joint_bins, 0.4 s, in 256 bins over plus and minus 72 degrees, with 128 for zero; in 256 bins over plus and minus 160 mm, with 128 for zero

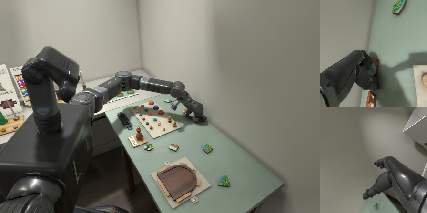R joints 25 24 36 130 -113 67 -104, 476 -324 259, 55 83 9, 83 -56 0, 96, tips 15 -12 123, 21 106 124, 4 106 125, -13 107 122, -28 104 102. L joints 84 68 -79 90 76 -49 -8, 588 405 -2, 12 21 -97, -88 48 0, 29, tips 16 -17 107, 16 -77 108, 6 -44 75, -9 -40 66, -21 -39 59. Torso joints 188. Base. Camera 357 -440 678, 3 83 -56, 100 -5 -2

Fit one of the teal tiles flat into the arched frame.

128 128 128 128 128 128 128 255 128 128 128 128 128 128 128 128 128 128 128 128 128 128 128 128 129 128 130 127 128 130 77 128 128 128 128 128 128 128 128 128 128 128 128 128 128 128 128 128 128 128
